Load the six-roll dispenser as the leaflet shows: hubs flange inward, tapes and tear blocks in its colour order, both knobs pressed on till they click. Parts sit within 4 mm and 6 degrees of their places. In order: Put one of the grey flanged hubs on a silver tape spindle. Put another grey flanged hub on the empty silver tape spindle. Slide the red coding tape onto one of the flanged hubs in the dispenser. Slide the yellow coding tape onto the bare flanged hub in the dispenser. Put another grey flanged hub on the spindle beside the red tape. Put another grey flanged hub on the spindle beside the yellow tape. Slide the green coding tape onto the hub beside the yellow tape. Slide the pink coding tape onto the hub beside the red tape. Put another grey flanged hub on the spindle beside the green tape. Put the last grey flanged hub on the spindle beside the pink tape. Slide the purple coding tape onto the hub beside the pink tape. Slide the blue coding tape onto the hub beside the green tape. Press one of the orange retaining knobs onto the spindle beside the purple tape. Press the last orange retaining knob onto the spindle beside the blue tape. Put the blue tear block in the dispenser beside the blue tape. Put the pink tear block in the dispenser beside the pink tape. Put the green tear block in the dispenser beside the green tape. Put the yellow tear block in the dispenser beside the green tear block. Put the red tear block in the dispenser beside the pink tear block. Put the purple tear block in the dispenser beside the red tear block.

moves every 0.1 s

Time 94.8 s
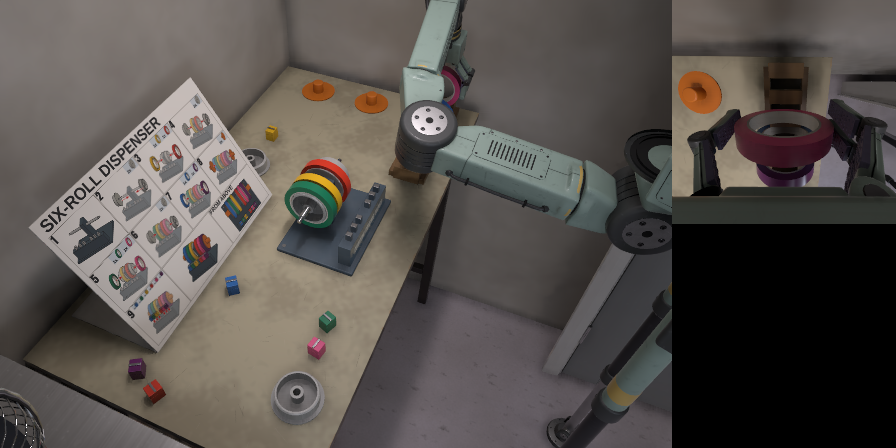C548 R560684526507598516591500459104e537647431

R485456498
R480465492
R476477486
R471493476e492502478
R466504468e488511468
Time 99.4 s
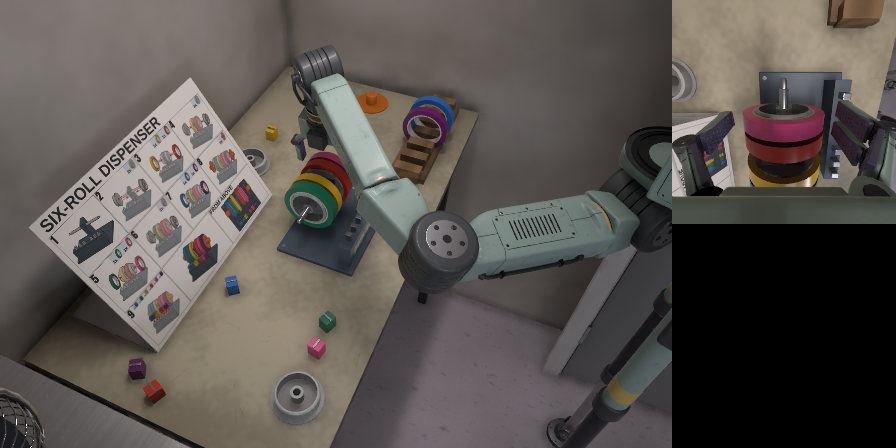C548 R497683455507599516591500459117e535648370

R491480466503495499500
R488486455504493499500
R487491448505492500478
R489495446506491500500
R491500445506490499500
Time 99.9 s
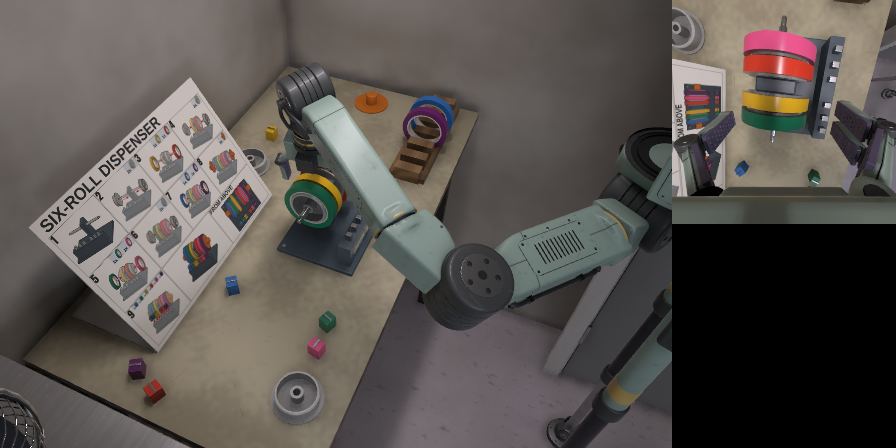C548 R491676435505597523595503469115e543648352

R493504445506490499500
R494507445506490499500
R494509443506489499500
R495509444506489499500
R496509444506489499500
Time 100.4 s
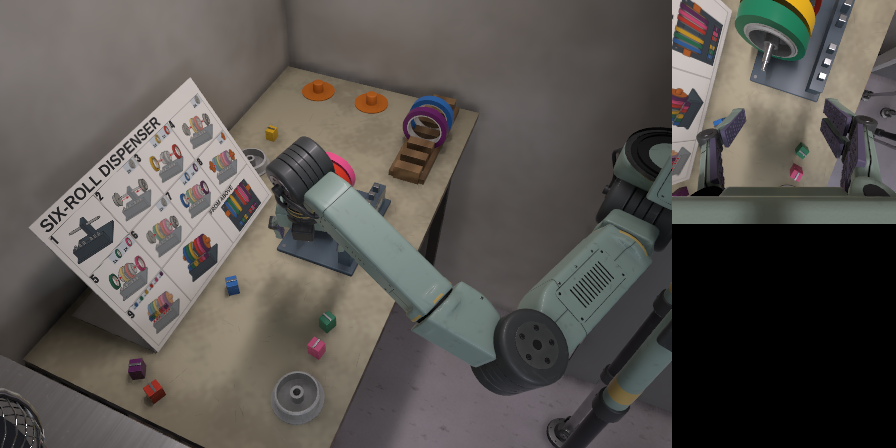C548 R488679405501594535599504488095e557657333

R496509446506489500500
R495510444506489500500
R495511444506489499500
R495512444507489499500
R495512445507489500500
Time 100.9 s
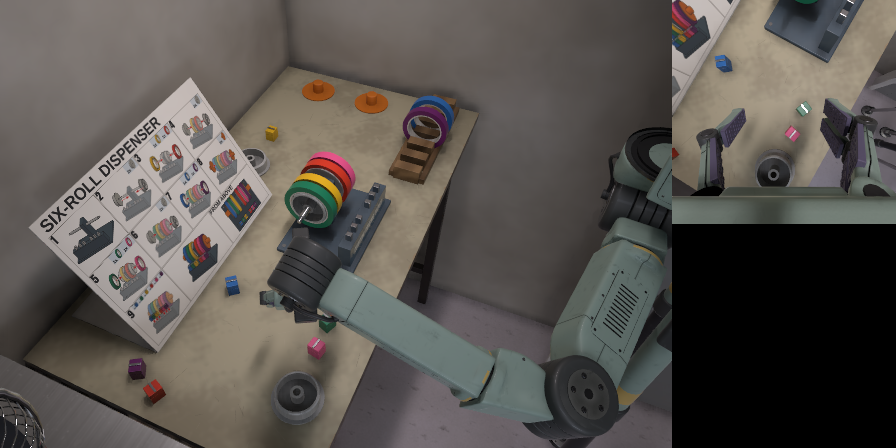C548 R485685373492588547599503511095e571665323

R495513445506489500500
R495514448505490499500
R496513457504492499500
R497515468503494500500
R498518483
